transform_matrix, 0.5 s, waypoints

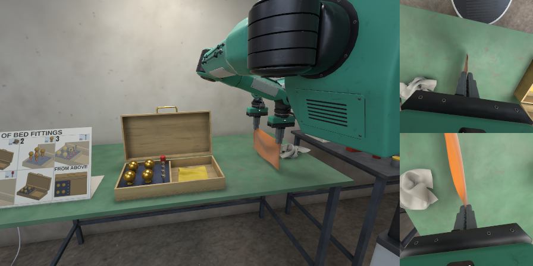R 694 -220 166, 1 -1 -100, 23 97 -1, 3. L 458 -165 167, 1 0 -100, 23 97 1, 3. Base. Camera -210 522 494, 88 -37 -30, -40 -92 -2
right matrix: -0.973 0.229 0.013 0.694 0.229 0.973 -0.014 -0.220 -0.016 -0.011 -1.000 0.166; gripper: 0.003
left matrix: -0.974 0.225 0.008 0.458 0.225 0.974 0.004 -0.165 -0.007 0.006 -1.000 0.167; gripper: 0.003
base: 0.000 0.000 0.000

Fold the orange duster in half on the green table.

right matrix: -0.973 0.229 0.008 0.643 0.229 0.973 -0.014 -0.259 -0.011 -0.012 -1.000 0.159; gripper: 0.005
left matrix: -0.974 0.225 0.007 0.408 0.225 0.974 0.002 -0.205 -0.006 0.004 -1.000 0.160; gripper: 0.006
